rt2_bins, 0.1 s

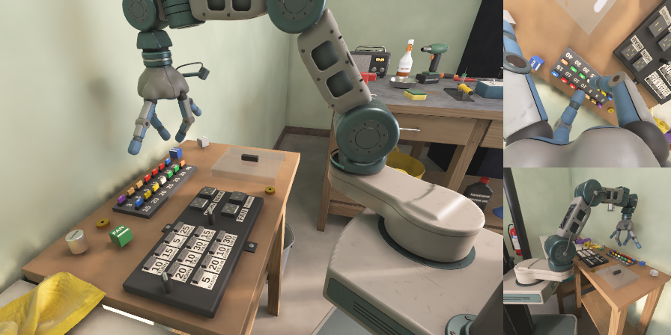R 585 212 142, -1 -1 -100, -43 90 0, 160, tips 0 -126 136, 18 0 157, 0 126 136, -18 0 157. Base. Camera 20 482 387, 63 -60 -50, -69 -72 -2

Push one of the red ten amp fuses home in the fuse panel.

0 132 135 115 128 128 130 0 128 128 128 128 128 128 128 128 128 128 128 128 128 128 128
